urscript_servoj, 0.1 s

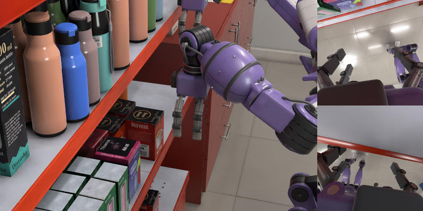R joints 157 71 -88 87 -65 105 -129, 634 -149 284, 0 0 -100, 0 -100 0, 128. L joints 114 110 -46 105 111 -111 31, 513 397 237, 0 0 -100, 0 -100 0, 128. Torso joints 188. Camera 280 1571 957, 24 -84 -48, -96 -28 1
servoj([2.7437, 1.2328, -1.5333, 1.5105, -1.1286, 1.8322, -2.2449]) # right
rq_move(0) # right
servoj([1.9848, 1.9162, -0.7987, 1.8289, 1.9450, -1.9389, 0.5402]) # left
rq_move(0) # left
set_torso([0.188])

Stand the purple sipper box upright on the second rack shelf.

rq_move(80) # right
rq_move(36) # left
